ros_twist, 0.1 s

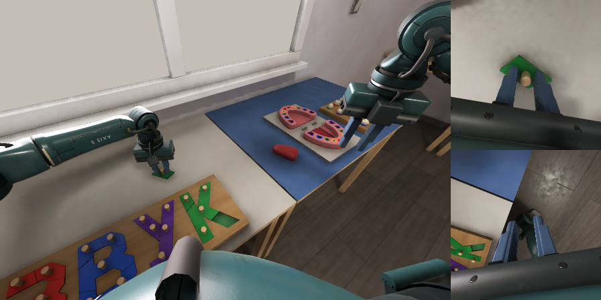R 341 -346 237, 0 0 -100, -53 -85 0, 24. L 532 128 21, 0 1 -100, 7 100 0, 24. Base. Camera 111 -15 488, 71 -14 -69, -19 -98 0

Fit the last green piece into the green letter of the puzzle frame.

right_twist: {linear: {x: 0.000, y: 0.000, z: 0.000}, angular: {x: 0.00, y: 0.00, z: 0.00}}
right_gripper: {position: 0.024}
left_twist: {linear: {x: -0.002, y: 0.003, z: -0.003}, angular: {x: 0.00, y: 0.00, z: 0.00}}
left_gripper: {position: 0.024}
cmd_vel: {linear: {x: 0.000, y: 0.000}, angular: {z: 0.00}}
